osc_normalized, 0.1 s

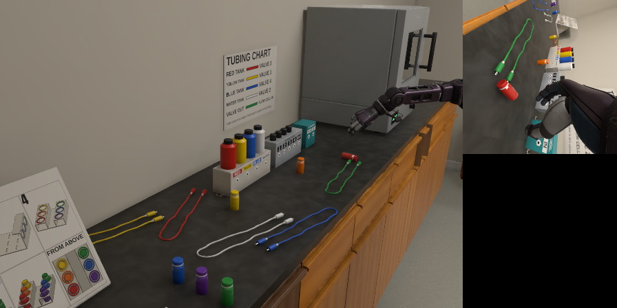R 543 -230 113, 55 -19 -81, 34 94 1, 46, tips 12 10 105, 20 69 105, 5 69 105, -8 34 56, -18 33 50. Base. Camera 4 1484 653, 52 -78 -35, -83 -56 1

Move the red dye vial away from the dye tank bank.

[0.009, 0.007, -0.004, 0.000, 0.000, 0.000, -0.14, 0.000, 0.000, 0.000, 0.000, 0.000, 0.000, 0.000, 0.000, 0.000, 0.000, 0.000, 0.000, 0.000, 0.000, 0.000, 0.003, 0.003, 0.000]
